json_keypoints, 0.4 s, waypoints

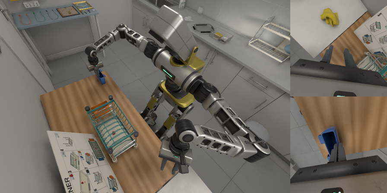R 376 -472 77, 0 0 -100, 100 -2 0, 2. L 426 365 253, 34 24 -91, 57 -82 0, 36. Base. Camera 590 359 852, -41 -45 -79, -80 60 7
{"right": {"points": [375.8, -472.2, 196.7, 365.2, -472.1, 76.7, 386.9, -472.5, 76.7]}, "left": {"points": [385.2, 336.3, 361.7, 441.9, 342.0, 252.5, 410.1, 387.6, 252.6]}, "base": [0.0, 0.0, 0.000]}

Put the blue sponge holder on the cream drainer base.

{"right": {"points": [376.1, -467.4, 217.7, 366.3, -467.3, 97.7, 386.3, -467.6, 97.7]}}
